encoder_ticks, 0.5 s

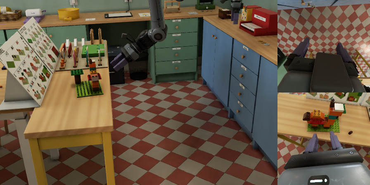R joints -14 70 -70 90 -63 -31 79, -179 -527 869, -76 -27 -59, -46 87 19, 41. L joints 12 -2 -10 88 2 -100 8, 495 171 946, 0 0 -100, 0 -100 0, 94. Torso joints 607. Base. Camera 155 -2036 1389, -13 91 -40, 99 13 -4
1886,2844,1250,3076,1327,1695,2945,41,2181,2029,1934,3049,2075,913,2137,94,607,0,0,2048

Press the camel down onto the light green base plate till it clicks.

1956,2608,1233,2716,1169,1686,3028,41,2180,2029,1934,3049,2075,913,2137,94,607,0,0,2048
